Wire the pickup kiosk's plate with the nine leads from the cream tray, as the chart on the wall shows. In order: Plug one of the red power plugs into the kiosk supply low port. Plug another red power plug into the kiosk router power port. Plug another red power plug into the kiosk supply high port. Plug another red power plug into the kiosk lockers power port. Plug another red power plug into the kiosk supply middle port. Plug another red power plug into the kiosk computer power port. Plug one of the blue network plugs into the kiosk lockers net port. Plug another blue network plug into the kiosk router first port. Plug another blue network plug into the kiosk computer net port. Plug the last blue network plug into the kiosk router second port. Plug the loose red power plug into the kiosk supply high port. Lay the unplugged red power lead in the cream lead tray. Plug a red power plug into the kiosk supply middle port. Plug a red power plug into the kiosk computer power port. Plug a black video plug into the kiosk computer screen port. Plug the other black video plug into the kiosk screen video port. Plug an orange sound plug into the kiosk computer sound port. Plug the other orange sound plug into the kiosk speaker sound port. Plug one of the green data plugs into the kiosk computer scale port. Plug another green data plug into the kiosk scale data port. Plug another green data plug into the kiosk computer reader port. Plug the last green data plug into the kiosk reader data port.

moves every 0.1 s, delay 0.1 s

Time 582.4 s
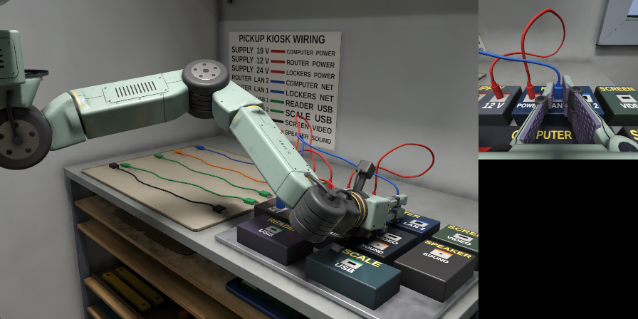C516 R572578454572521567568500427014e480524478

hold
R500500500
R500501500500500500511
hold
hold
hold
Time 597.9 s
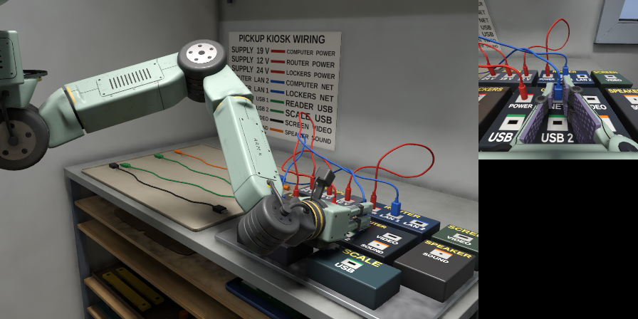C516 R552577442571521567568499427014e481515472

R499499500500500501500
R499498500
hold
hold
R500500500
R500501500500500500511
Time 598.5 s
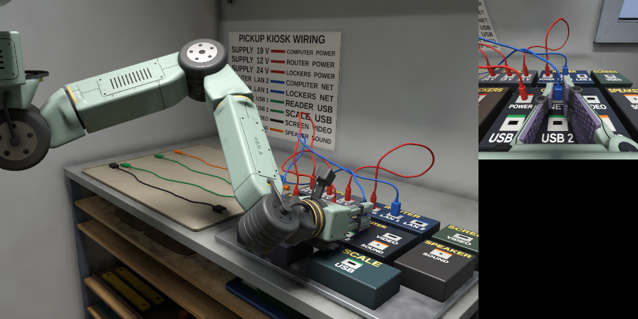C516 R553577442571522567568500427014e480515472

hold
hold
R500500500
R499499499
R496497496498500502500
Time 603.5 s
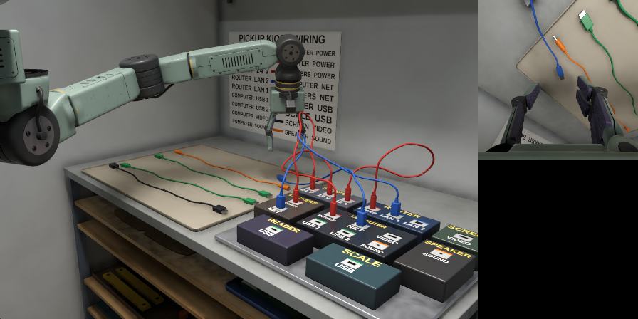C516 R527569540499599517400500498067e438523522

R500500500
hold
R500501500499499500491
R500506500499496500500
R500513500498492500478
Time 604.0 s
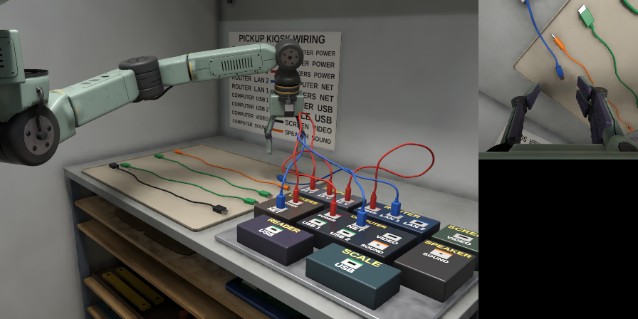C516 R527571541499599517400500499065e438523522

R499519500497488499500
R499521499497486499478
R499521500497486500500
R499521500497487500488
R499520499498489499500
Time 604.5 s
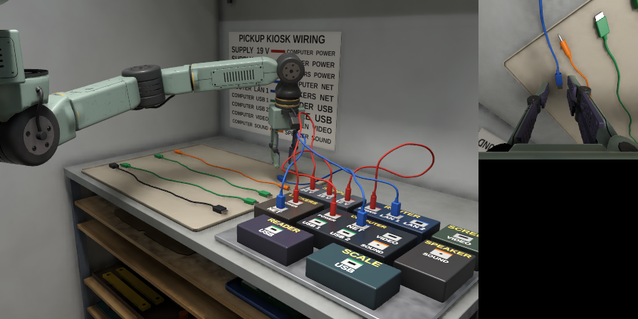C516 R526581541497599512403500476032e439528523

R500516499499491499500
R500512498499495500500
R501509498
R501508498
R501508498
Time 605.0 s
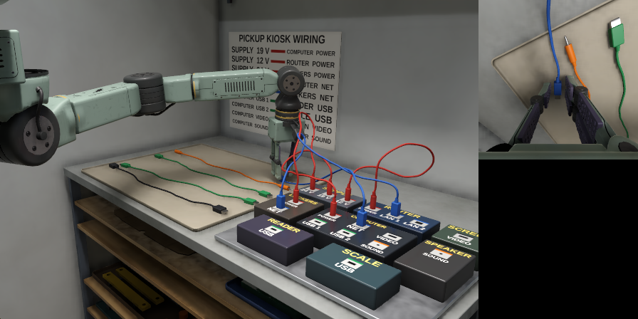C516 R526588540496599509406500466025e439532523

R500507498
R500506498
hold
hold
R500500500500500499484
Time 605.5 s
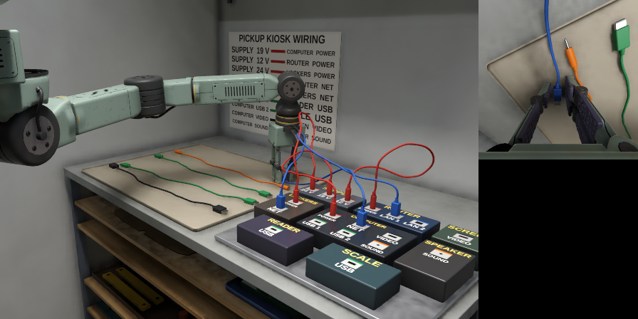C516 R527591539496599509406500466025e439534523

hold
hold
hold
hold
hold
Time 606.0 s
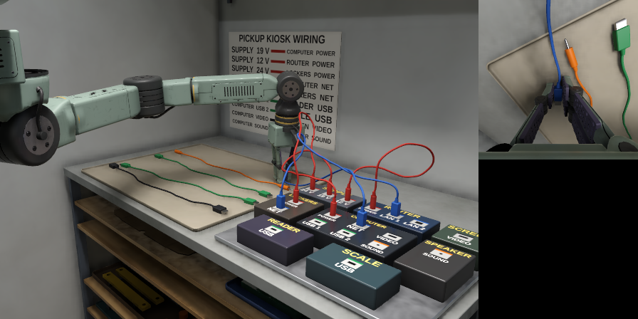C516 R527591539497600509406500466015e439534523

hold
R500500500500500500490
hold
hold
hold
hold
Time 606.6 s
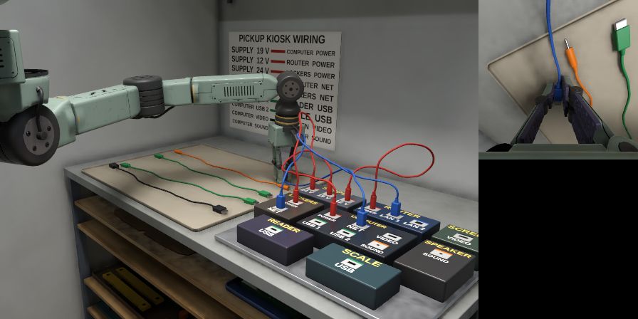C516 R527591539497600509406500466014e439534523

R500495501497497499500
R500490502493495498500
R499485503489493496500
R499482502488491495500
R500479500489488495500
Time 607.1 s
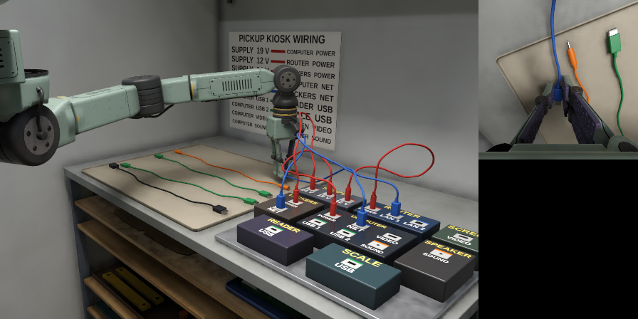C516 R526586540501600498409500459014e438534524

R501477498490486495500
R502475496492485495500
R503473496494484495500
R504472494495483496500
R504472493495482496500
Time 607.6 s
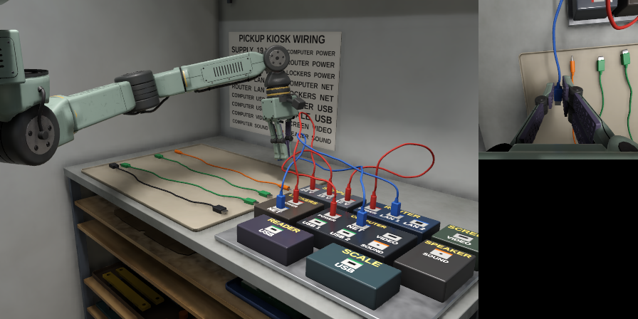C516 R527573539513598485423500436014e434532525

R504472492496482496500
R504472492496482495500
R505471489496482495500
R506470487496482495500e493493502
R508468485497482495500
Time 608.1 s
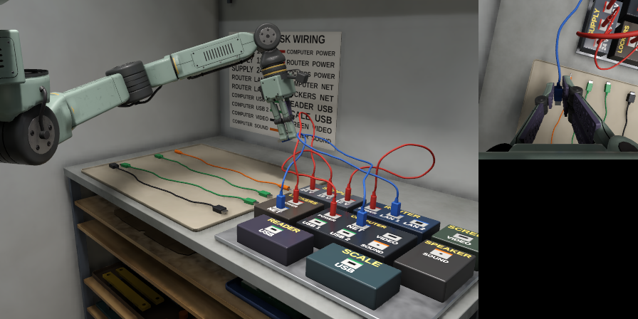C516 R530558534526595484449500414014e429527527

R509469484498482495500
R509469482498482494500
R510469481498483494500
R511472478498483494500
R514476473498484493500
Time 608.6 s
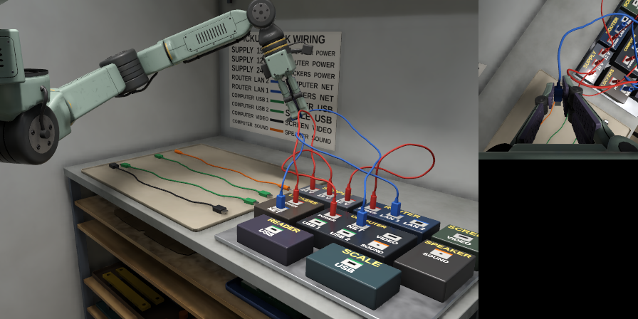C516 R535541524540591492480500402014e427520526

R517483467499485492500
R520488461500486492500
R522493455500486492500
R523495453500487492500
R524498451500488491500
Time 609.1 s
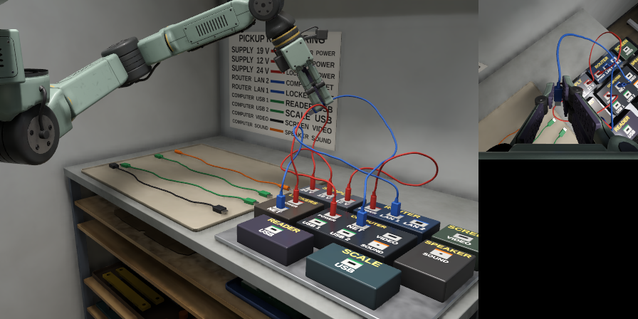C516 R545534504553585504507500400014e429513523

R523500453501488491500
R523503452501488492500e527491482
R523504452501489493500
R523505452501489493500
R523505452502489493500e540503473
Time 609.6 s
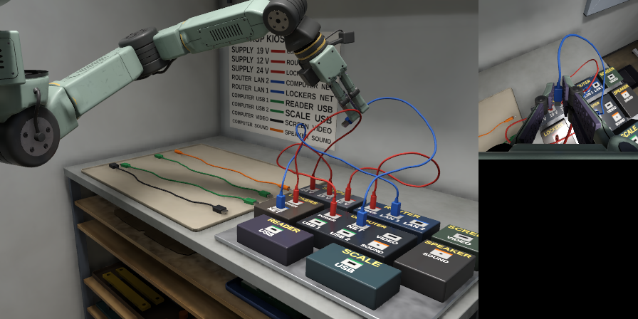C516 R558535479562577518528500404014e442508515

R523506452503489492500e542508470
R522508454503489492500e538503466
R521510457504489490500e533500465
R520512458504490487500
R514523469506489487500
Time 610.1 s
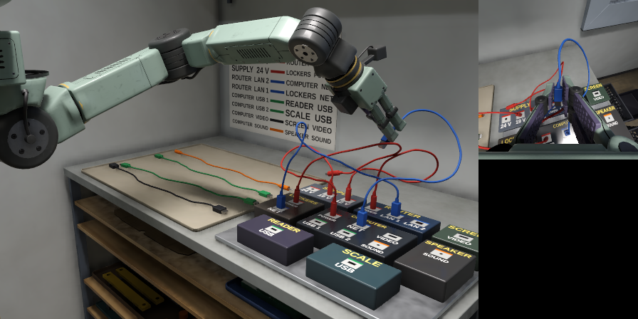C516 R569540456566566536548501412014e462508498

R512531478507490487500
R510533482508490487500
R509532482509490488500e523513466
R509531485510492488500e521514466
R509528490509493489500e517517471
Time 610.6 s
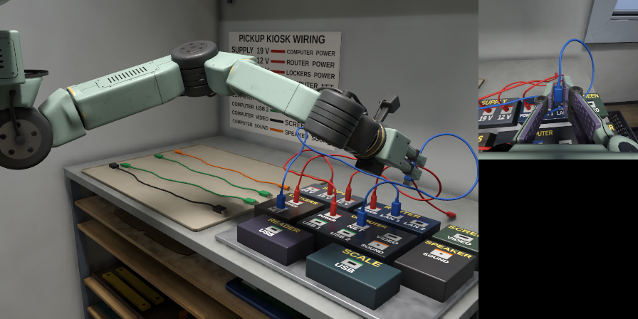C516 R576556445570543557563500423014e476514481

R509526496508495490500e514520477
R509522501507497492500e510513481
R507517504506499494500e505507489
R506511505504500495500
R503507503
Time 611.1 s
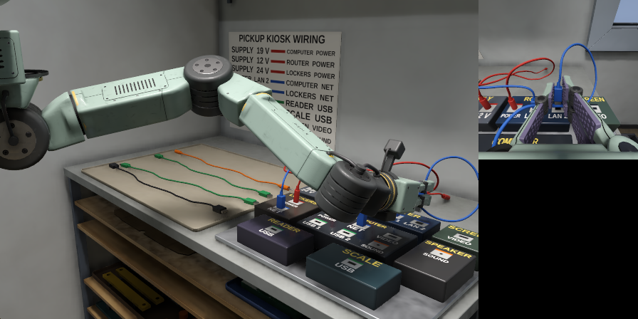C516 R580568444571523566568500427014e483522470

R501503501501500500500
R500500500
R500500500500500500500
hold
R501503502499500499500
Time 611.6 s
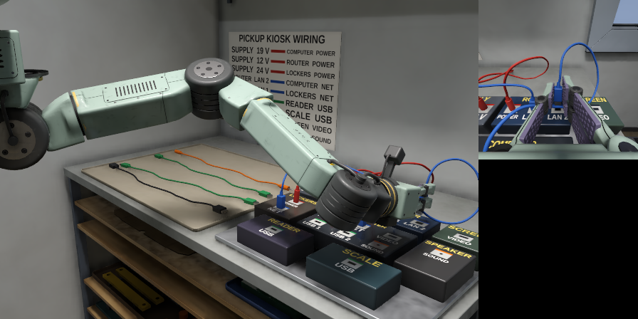C516 R581569445571522567568500427014e483523469

R502506503498500498500e500499499
R503509503e500497497
R502509501e500496496
R501507501e501500497
R500504501e500501500
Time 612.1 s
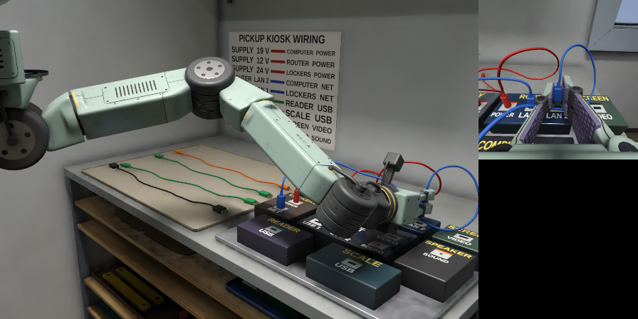C516 R582573446572521566568498427014e484523468

R501503501e500501500
R501504501
hold
R499503499
R498502498499500500500
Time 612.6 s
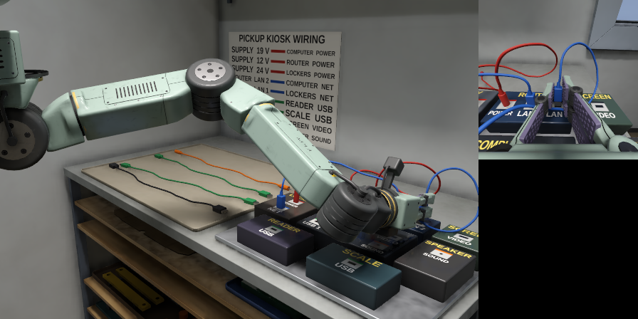C516 R582574446572521566568497427014e484524468

R497503497
R497504497
R496505496
R496507496499500502500
R497508497
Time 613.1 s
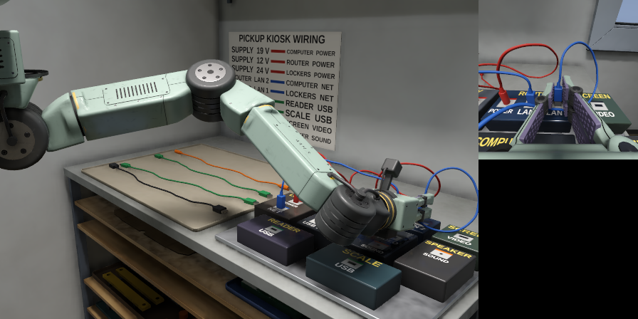C516 R581575446572520566568496427014e484524468

R498507498499500503500
hold
hold
R498508499
R499511499
R499513499498500503500
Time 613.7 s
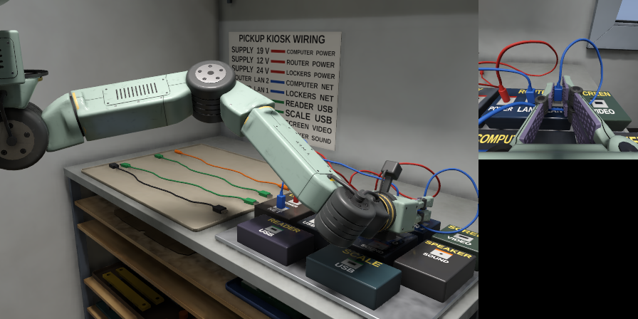C516 R581576445572521566568497427014e484525467

R500515500
R500517500
R500519500497500504500
R500521500
R501523501497500505500
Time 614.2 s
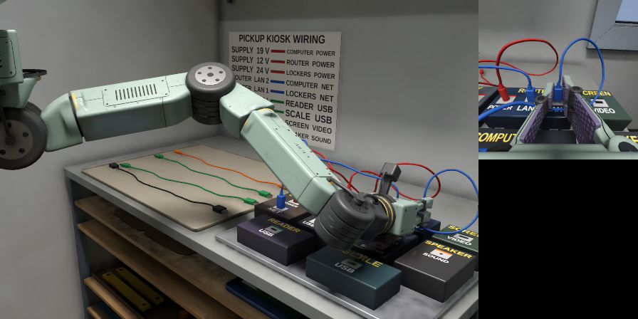C516 R581576445572520566568496427014e484526467

hold
hold
R501511501499501503500
R500505501500501502500
R500501501500500501500
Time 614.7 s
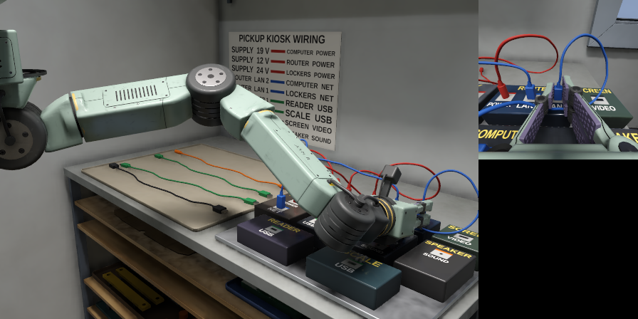C516 R581578445572521566568497427014e485526467

R500498501
R500498500500500500500
hold
hold
R500499500
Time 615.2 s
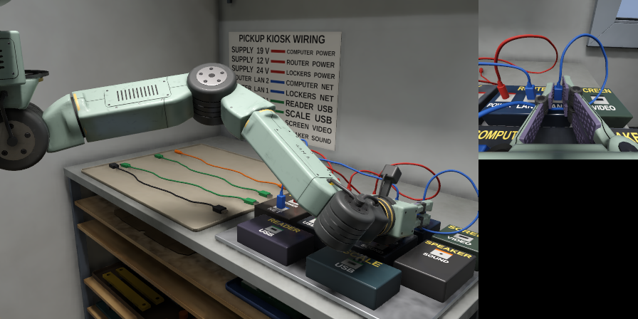C516 R581578445572522566568497427014e484526467

R500501500500500500511
hold
R500500500
hold
R499500500
R496498497499500503500
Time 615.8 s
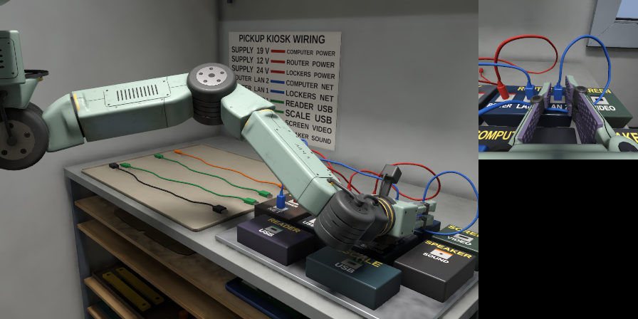C516 R581577445572522566568497427025e484526467

R492494493498500506500
R488488491496499509500
R487484491493499510500
R489479493490498511500
R490474497488497512500
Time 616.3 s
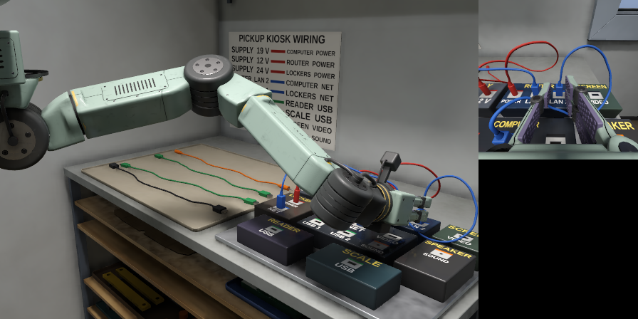C516 R577573442569533565569500427025e483521469

R490470499488496512500e492478506
R490467502487494512500
R488467503487493512500
R486467506488491511500
R484465509489489510500
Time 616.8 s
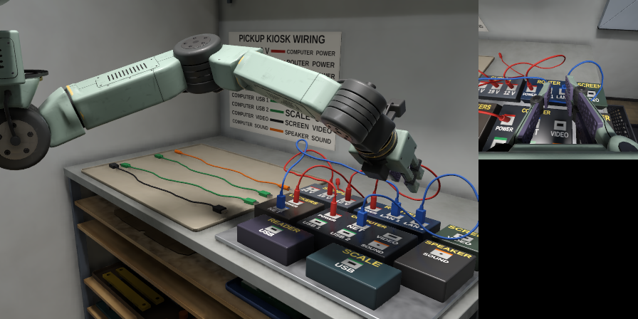C516 R571557441553561559574499433025e479511473

R482465510489488509500
R480465512489487508500
R477468514489486507500
R473474517489485506500
R468482519490485506500
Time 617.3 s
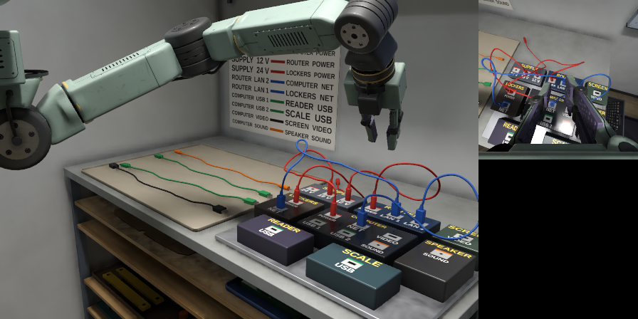C516 R560539447530580553587500451025e475503474

R462490523490486505500
R458497526491486504500
R454501529491485503500
R454502528490485503500
R454503528490485503500
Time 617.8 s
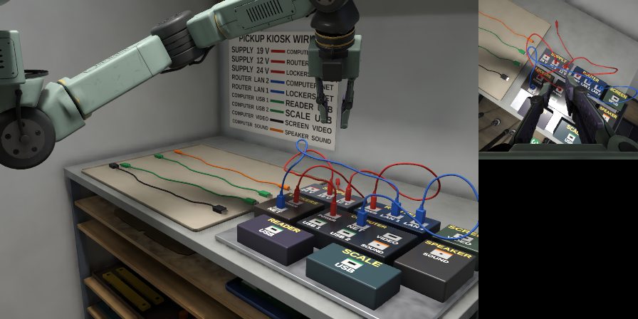C516 R540534459512590542597499475025e465500490

R452503530490485503500e464500539
R453503529490485502500e456491535
R453502528490485501500e453493534
R452503529490484501500
R455505528490485501505
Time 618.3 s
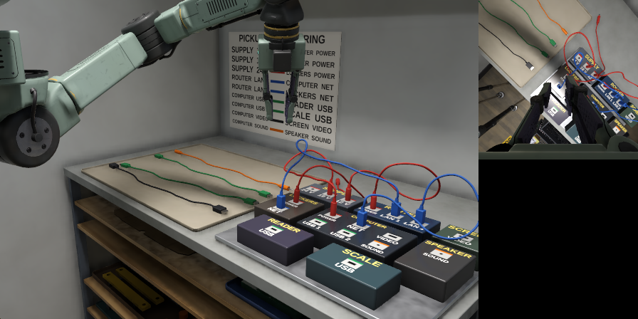C516 R515534473501597526600499501025e444499509

R459510525489485500500
R464516522489484499515e454514525
R472525517490484499500e459515520
R478533513490484498517e460515517
R484538510490484497500e464520515
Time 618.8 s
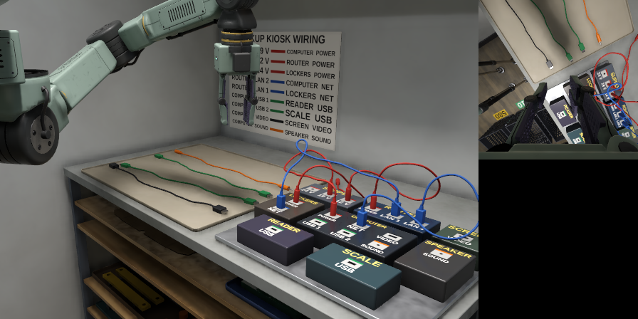C516 R494541485499600507596499528040e420505523

R487539508490485496519
R488540507491485496500
R488540507491485496507
R488538507493487496500
R489534507495489496500
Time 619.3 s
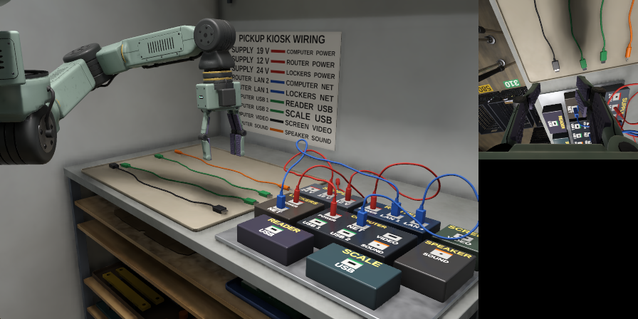C516 R487562489506599490584500554066e402519530

R491529506496491497500e476524504
R493522504497493498500e484519502
R496512502
R498505501
hold
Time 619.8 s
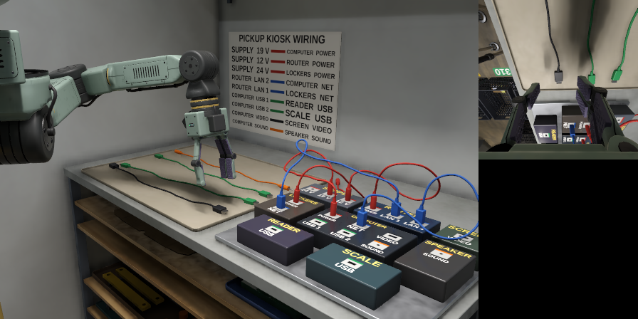C516 R483575492513598485575500566066e391529532

hold
B504500500
B516500500
B531500500
B539500501
B535500501
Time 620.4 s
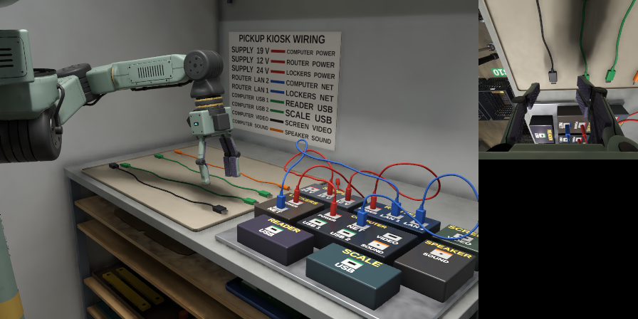C516 R487575496513598486575500566066e396529536

B521500500
hold
hold
hold
hold
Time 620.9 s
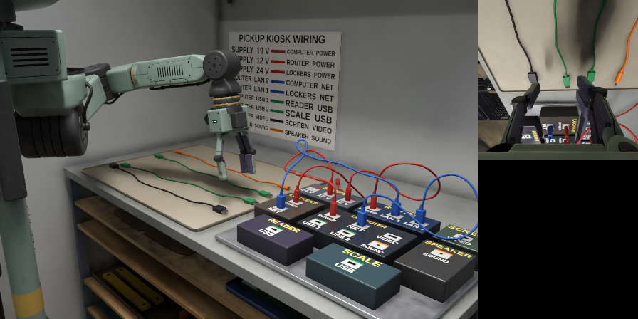C516 R494575503512598485575500566066e403529543

hold
hold
R501499502501505500500
R503497504501509501500
R504496506501513501500
